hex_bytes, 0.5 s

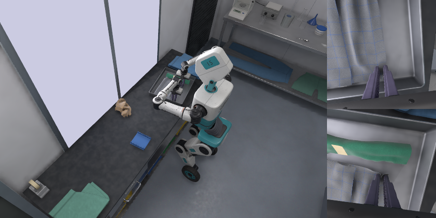R 272 1621 1609, 0 100 0, 91 0 -41, 11. L 187 1621 1408, 0 100 0, 91 0 -41, 12. Base. Camera 1639, 4 78 62, 100 -6 0

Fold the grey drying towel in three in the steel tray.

8067E38007FB7F57FFFCE7FD7DF7FF80580C7FEFBA800800800
